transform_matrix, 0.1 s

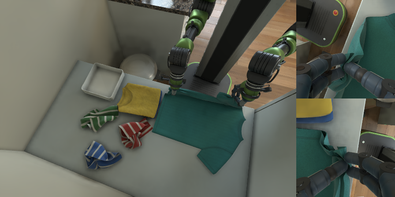R 447 -206 53, -16 -5 -99, -94 -31 17, 0, tips 0 -6 141, 12 7 144, -12 7 144. L 402 91 114, -17 -4 -99, 91 37 -17, 0, tips 0 7 141, 12 -8 144, -12 -7 144. Base. Camera 829 -139 831, -32 -20 -93, -43 90 -5
right matrix: 0.310 -0.937 -0.161 0.447 -0.951 -0.306 -0.049 -0.206 -0.003 0.168 -0.986 0.053; gripper: 0.000; thumb: 0.000 -0.006 0.141; index: 0.012 0.007 0.144; middle: -0.012 0.007 0.144
left matrix: -0.370 0.914 -0.165 0.402 0.929 0.369 -0.037 0.091 0.027 -0.167 -0.986 0.114; gripper: 0.000; thumb: 0.000 0.007 0.141; index: 0.012 -0.008 0.144; middle: -0.012 -0.007 0.144
base: 0.000 0.000 0.000

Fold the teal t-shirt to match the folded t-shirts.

right matrix: 0.310 -0.931 -0.194 0.457 -0.951 -0.304 -0.063 -0.206 -0.001 0.204 -0.979 0.053; thumb: 0.000 0.013 0.130; index: 0.012 -0.009 0.136; middle: -0.012 -0.009 0.136
left matrix: -0.311 0.929 -0.200 0.439 0.950 0.310 -0.039 0.094 0.026 -0.202 -0.979 0.115; thumb: 0.000 -0.013 0.130; index: 0.012 0.010 0.135; middle: -0.012 0.009 0.136
